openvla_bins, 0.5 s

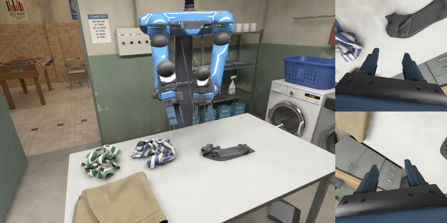R 37 41 805, 21 98 -4, 41 -5 91, 60. L 188 28 1016, 4 99 12, 89 2 -46, 55. Base. Camera 1476, -3 -92 -39

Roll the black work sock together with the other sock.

128 128 128 128 128 128 164 144 135 131 134 109 123 166 128 128 128
